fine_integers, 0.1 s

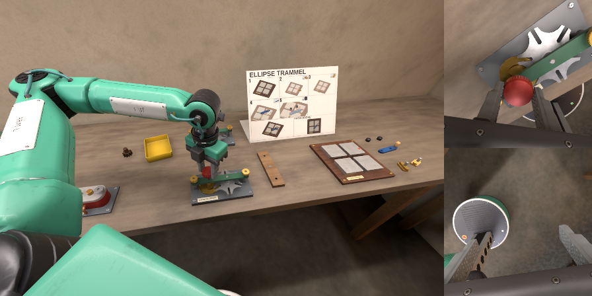R 340 -449 1261, 0 0 -100, 0 -100 0, 110. L 420 211 941, -1 0 -100, -20 -98 0, 39. Base. Head 24 41. Camera 130 34 1332, 68 31 -66, 41 -91 0
34021,-44911,126121,-31396,3,23,11000,41968,21147,94089,-31231,3104,194,3898,0,0,0,4209,7213

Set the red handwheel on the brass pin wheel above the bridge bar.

34025,-44912,126115,-31400,2,9,11000,41640,21041,93125,-31259,3109,27,2981,1,1,-3,4197,7211
